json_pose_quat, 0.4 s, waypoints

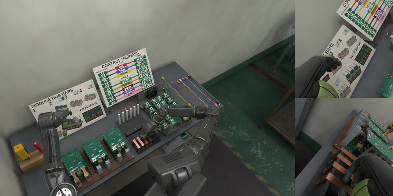R 372 -293 51, 3 9 -100, 26 96 9, 3, tips 18 33 106, 19 58 108, 7 44 69, -10 40 62, -21 40 55. L 618 74 381, -1 0 -100, -70 71 0, 96, tips 15 22 118, 21 -115 119, 4 -115 120, -13 -116 116, -28 -113 96. Base. Camera -29 294 1339, 37 -51 -78, -77 -64 5
{"right": {"position": [0.372, -0.293, 0.051], "rotation": [0.010, 0.131, 0.990, 0.045], "gripper": 0.003, "thumb": [0.018, 0.033, 0.106], "index": [0.019, 0.058, 0.108], "middle": [0.007, 0.044, 0.069], "ring": [-0.010, 0.040, 0.062], "little": [-0.021, 0.040, 0.055]}, "left": {"position": [0.618, 0.074, 0.381], "rotation": [0.003, 0.378, -0.926, -0.001], "gripper": 0.096, "thumb": [0.015, 0.022, 0.118], "index": [0.021, -0.115, 0.119], "middle": [0.004, -0.115, 0.120], "ring": [-0.013, -0.116, 0.116], "little": [-0.028, -0.113, 0.096]}, "base": [0.000, 0.000, 0.000]}

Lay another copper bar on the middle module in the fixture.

{"right": {"position": [0.372, -0.292, 0.060], "rotation": [0.010, 0.136, 0.990, 0.045], "gripper": 0.000, "thumb": [0.018, 0.036, 0.104], "index": [0.019, 0.054, 0.106], "middle": [0.007, 0.044, 0.066], "ring": [-0.010, 0.041, 0.058], "little": [-0.021, 0.041, 0.053]}, "left": {"middle": [0.004, -0.115, 0.121]}}
